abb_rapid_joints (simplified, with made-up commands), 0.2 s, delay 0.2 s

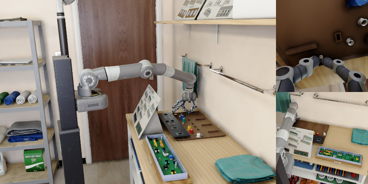R joints 6 80 27 36 -37 71 -164, 845 85 31, 9 19 -98, -87 49 1, 5, tips 0 -18 174, 30 119 162, 0 11 175, -30 122 159. Torso joints 822. Base. Camera -190 -1717 738, 31 92 -26, 94 -33 -4
MoveAbsJ [5.7,80.1,26.6,36.3,-37.2,71.4,-164.0], v10, fine, tool0;
g_MoveTo 5.1;
Set_thumb [0.0,-17.7,174.2];
Set_index [30.3,118.7,162.3];
Set_middle [0.0,10.7,174.9];
Set_ring [-30.3,121.8,159.2];
Set_torso [822.2];
Set_base [0.0,0.0,0.0];

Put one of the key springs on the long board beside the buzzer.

MoveAbsJ [5.6,80.3,26.5,36.3,-37.2,71.3,-163.9], v10, fine, tool0;
g_MoveTo 22.5;
Set_thumb [0.0,-23.1,176.6];
Set_index [30.3,124.2,157.9];
Set_middle [0.0,22.8,179.4];
Set_ring [-30.3,125.0,156.8];
